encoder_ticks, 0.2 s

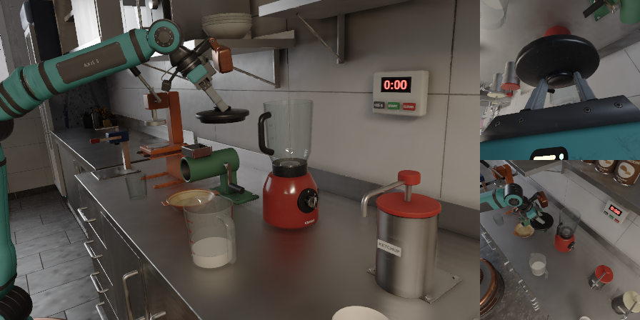R joints 33 4 71 5 71 -9, 682 -379 360, 52 -23 -82, 41 91 0, 51. Camera 185 -1214 451, 53 81 -25, 83 -56 -6
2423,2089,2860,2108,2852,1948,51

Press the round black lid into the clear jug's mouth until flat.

2423,2173,2696,2125,2931,1918,41
